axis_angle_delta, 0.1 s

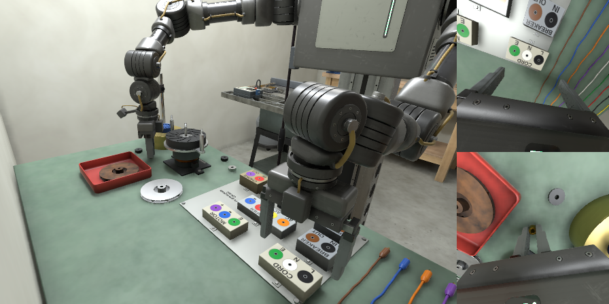R 506 -459 881, 0 0 -100, -67 -74 0, 14. L 641 153 959, 0 0 -100, 0 100 0, 110. Base. Camera 956 278 1253, -69 -60 -40, -67 74 3

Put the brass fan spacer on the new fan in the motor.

right position: -0.1 0.1 2.5; rotation: -0.90 -0.18 0.39 0.1; gripper: 0.0
left position: 0.0 0.0 0.0
base: 0.0 0.0 0.0
